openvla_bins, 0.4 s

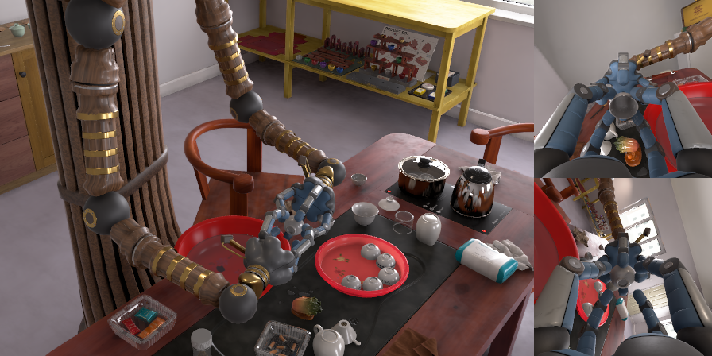R 56 132 1487, 41 -47 78, 85 -12 -52, 63, tips 0 -42 179, 41 0 179, 0 41 179, -41 0 179. L 69 117 1511, -41 47 -78, -84 -54 12, 45, tips 0 32 179, 30 0 179, 0 -33 178, -33 0 179. Base. Camera 1108, 2 -85 -52

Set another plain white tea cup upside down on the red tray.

133 122 138 128 128 128 83 128 128 128 128 128 128 128 128 128 128 128 128 128 128 128 128 128 128 39 128 128 128 128 128 128 128 128 128 128 128 128 128 128 128
